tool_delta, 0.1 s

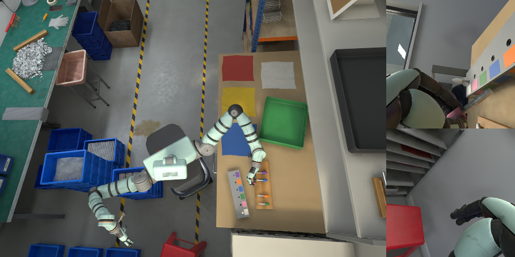R -562 1395 -93, 0 100 0, 48 0 -88, 81, tips 13 -10 103, 18 89 104, 3 90 105. L 188 1492 206, 23 78 -58, 66 32 69, 11, tips 12 -27 105, 17 -50 106, 3 -51 105. Base. Camera 1592, -12 92 37, 99 13 0

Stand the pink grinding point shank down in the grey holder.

R500500500500500500500 L499479506507490511489t501486496i500509497m500504498
